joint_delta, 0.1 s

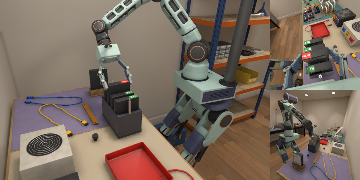R joints 42 35 40 99 23 67 65, 491 89 196, -11 69 -72, 99 15 -1, 101. Torso joints 311. Base. Camera 695 875 569, -30 -84 -44, -94 33 1

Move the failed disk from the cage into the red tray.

R503488503496506513504490 B500500500
